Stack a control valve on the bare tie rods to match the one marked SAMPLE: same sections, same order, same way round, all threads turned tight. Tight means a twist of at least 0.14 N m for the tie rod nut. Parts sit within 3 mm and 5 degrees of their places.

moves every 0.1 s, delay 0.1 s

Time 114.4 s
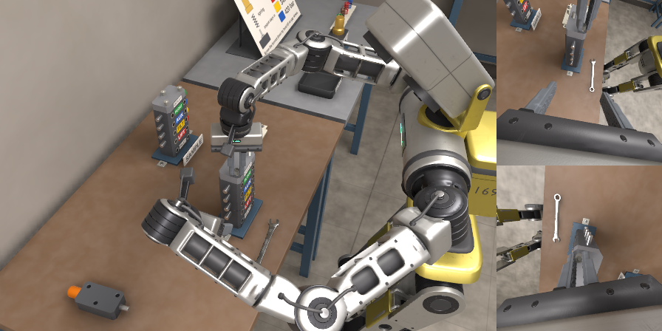C544 R492701451500600500400500506012e535654509 L479697411526575561592500461079e527684352

R501500501500556500500
R501500501500557500500
R501500501500557499500
R502500501500557499500
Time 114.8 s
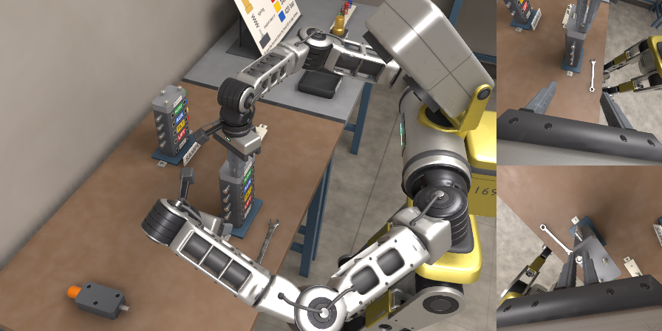C544 R492701452499600500440500580012e536652509 L479697411526575561592500461079e527684352

R502500501500557500500
R502500500500556500500
R502500500500556499500e502491498
R502500500500557499500
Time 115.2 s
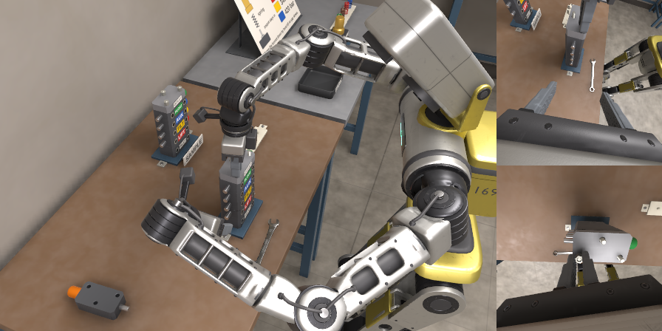C544 R492701452499600500523500597012e536651509 L479697411526575561592500461079e527684352

R502500500500557500500
R502500500500557500500
R501500500500557499500
R501500500500556499500
